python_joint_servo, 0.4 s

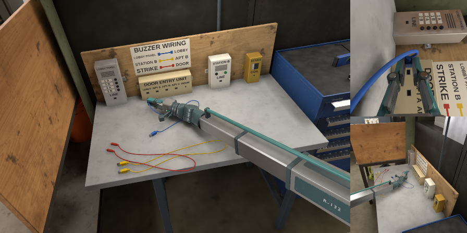R joints -27 79 198 198 112 -27 -25, 940 561 53, 62 79 0, 0 0 100, 12. Torso joints 574. Base. Camera -100 530 824, 76 -6 -65, -16 -98 -9
arm.servo_j([-0.471, 1.381, 0.198, 0.198, 1.963, -0.471, -0.434])
arm.gripper.move(0.012)
torso.move(0.574)
base.move(0.000, 0.000, 0.000)

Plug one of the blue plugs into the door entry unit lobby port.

arm.servo_j([-0.454, 1.382, 0.210, 0.210, 1.945, -0.488, -0.419])
arm.gripper.move(0.000)
